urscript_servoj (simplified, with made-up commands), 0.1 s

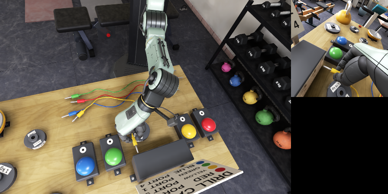R joints -8 50 55 -26 -86 75, 850 37 73, 14 19 -97, 42 -90 -11, 1, tips 21 41 149, 22 69 151, 8 53 79, -14 51 70. Torso joints 568. Base. Camera 1031 34 679, -52 4 -85, -12 99 12
servoj([-0.1442, 0.8790, 0.9592, -0.4584, -1.5029, 1.3079])
rq_move(253)
set_thumb([0.021, 0.041, 0.149])
set_index([0.022, 0.069, 0.151])
set_middle([0.008, 0.053, 0.079])
set_ring([-0.014, 0.051, 0.070])
set_torso([0.568])
set_base([0.000, 0.000, 0.0000])

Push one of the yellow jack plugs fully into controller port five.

servoj([-0.1723, 0.8640, 0.9649, -0.5399, -1.4796, 1.3295])
rq_move(254)
set_thumb([0.021, 0.047, 0.147])
set_index([0.023, 0.063, 0.149])
